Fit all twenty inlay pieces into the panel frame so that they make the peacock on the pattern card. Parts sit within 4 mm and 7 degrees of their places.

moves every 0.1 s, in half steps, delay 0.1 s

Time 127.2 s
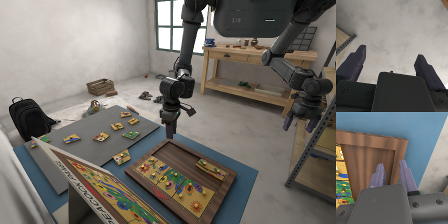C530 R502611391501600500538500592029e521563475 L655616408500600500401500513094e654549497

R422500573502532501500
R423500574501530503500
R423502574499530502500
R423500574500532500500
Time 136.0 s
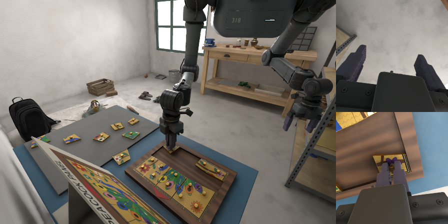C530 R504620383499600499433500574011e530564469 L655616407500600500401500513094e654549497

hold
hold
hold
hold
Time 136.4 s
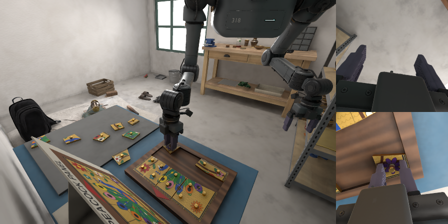C530 R504621383499600499433500574029e530564469 L655616408500600500401500513094e654549497

hold
R497478503
R488458508
R460458521500496500500
R433466537502494501500
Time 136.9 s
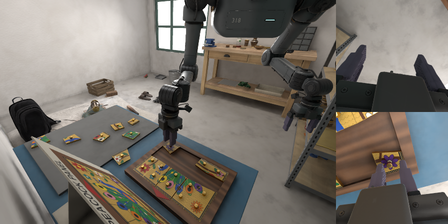C530 R502615384499600499433500574029e529564470 L656616407500600500401500513094e654549497

R419480545501492498500
R414492547501490498500
R414498547500490500500
R414500547499490502500
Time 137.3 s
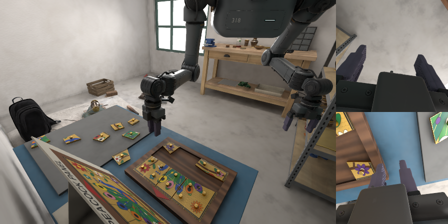C530 R484611394500600499428501569029e531564471 L655616408500600500401500513094e654549497

R414500547502488501500
R414500547502488501500
R412498546500490500500
R412500548500490500500
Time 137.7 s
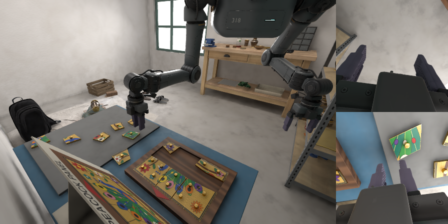C530 R464611405500600500422501563029e531564467 L655616407500600500401500513094e654549497

R412500548501490503500
R414500547501490503500
R419500545500490500500
R425502540500490500500
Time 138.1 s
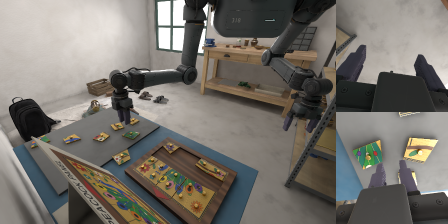C530 R445611416500600500417500556029e525564461 L655616408500600500401500513094e654549497

R442504530502490501500
R463506520502494501500
R483506511
R496502505499500502500
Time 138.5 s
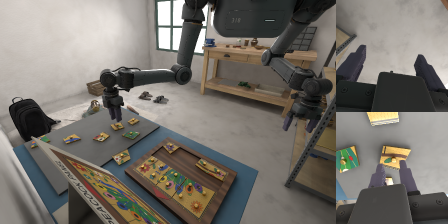C530 R434612422501600500414501551029e517563458 L655616408500600500401500513094e654549497

hold
R500500500
R500502500
R500512500
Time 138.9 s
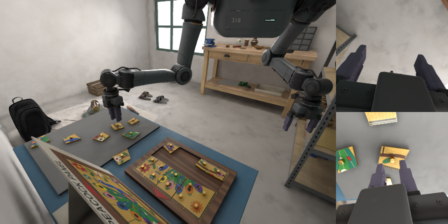C530 R434612422500600500414500551029e517563458 L655616408500600500401500513094e654549497

R500524500
R500532500
R500534500
R500528500
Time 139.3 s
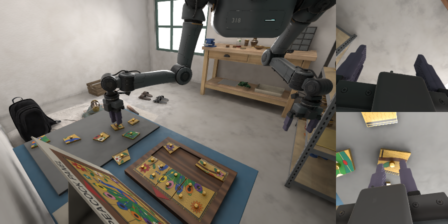C530 R434618423500600500414500551029e517563458 L655616408500600500401500513094e654549497

R500520500
R500510500
hold
hold
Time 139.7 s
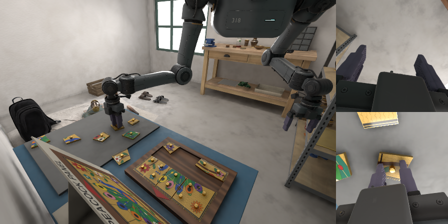C530 R434622423500600500414500551029e517563458 L655616408500600500401500513094e654549497

R500500500500500500471
hold
hold
hold
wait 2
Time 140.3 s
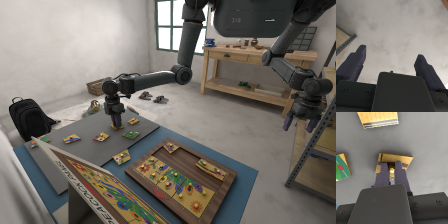C530 R434622423500600500414500551011e517563458 L655616408500600500401500513094e654549497

hold
hold
R503476497
R512456492500498500500
R540456474500496500500
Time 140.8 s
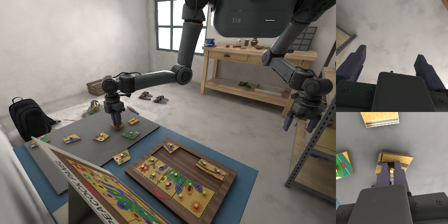C530 R435618422500600500414500551011e518563458 L655616408500600500401500513094e654549497

R568464459500494500500
R587480451501492498500
R587494449501490498500
R586498447500490500500
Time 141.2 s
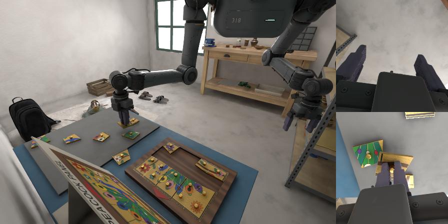C530 R450612413500600500412500547011e525564461 L656616408500600500401500513094e655549497

R586498447500488500500
R588500447499488497500
R588500447499490497500
R586500447500490500500
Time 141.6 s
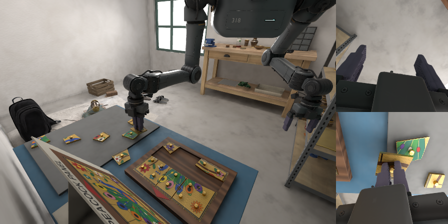C530 R469612401500600500408500539011e531564466 L656616408500600500401500513094e655549497

R586500447500488500500
R586500447500488500500
R586500447498490499500
R588500447499490497500
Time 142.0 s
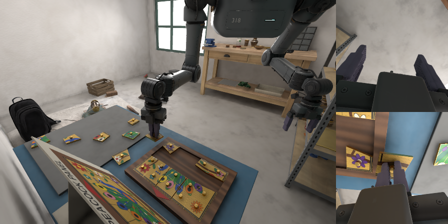C530 R489612389499600501405499531011e531564468 L655616408500600500401500513094e655549497

R586500447501488498500
R581502449500488500500
R574506455498490499500
R558514466498492499500
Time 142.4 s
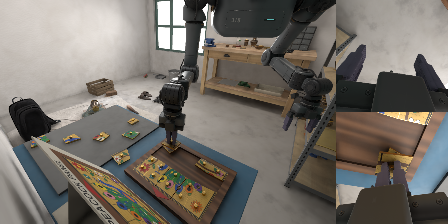C530 R507612377500600500403500523011e530564465 L655616407500600500401500513094e655549497

R536518477500492500500
R517512489
hold
hold
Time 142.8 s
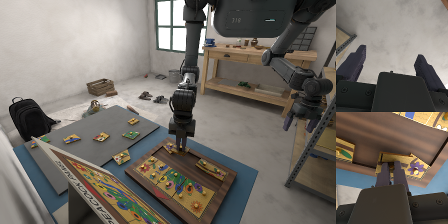C530 R514615373500600500402500518011e530564462 L655616407500600500401500513094e655549497

hold
R500508500
R499516502
R499518502
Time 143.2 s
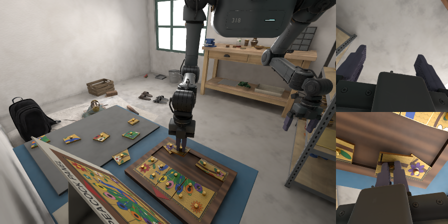C530 R514616373500600500402500519011e530564462 L655616407500600500401500513094e654549497

R499520502
R499516502498500499500
R498512506498500499518
R498508506
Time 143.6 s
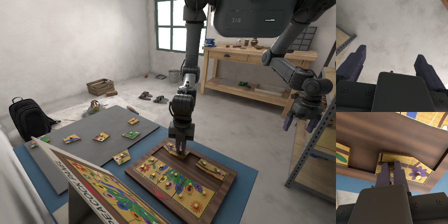C530 R514620373500600500402500519011e531564463 L655616407500600500401500513094e654549497

hold
hold
hold
hold
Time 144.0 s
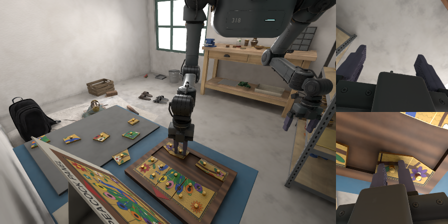C530 R514621374500600499402500519029e531564463 L655616408500600500401500513094e654549497

hold
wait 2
R497476503
R487454512500502500500
R463454535500510500500
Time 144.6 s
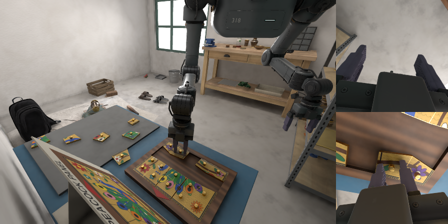C530 R514619374500600499402500519029e531564464 L656616408500600500401500513094e654549497

R440466557502520501500e496498539
R427480569502528501500e499498542
R424492572500534500500e509498540
R424498572500538500500
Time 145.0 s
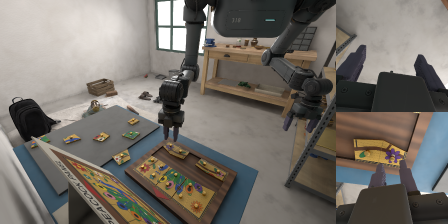C530 R502611385500600500405500532029e531564471 L655617408500600500401500513094e654549497

R424500572500538500500
R424500572502538501500
R424500572502538501500
R422500571500538500500
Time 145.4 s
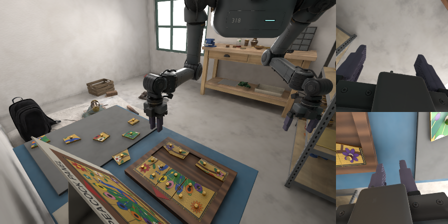C530 R485611402500600500419500558029e535563477 L656616408500600500401500513094e654549497

R424500572500538500500
R424500572502538501500
R422500571502536501500
R425500568501536503500
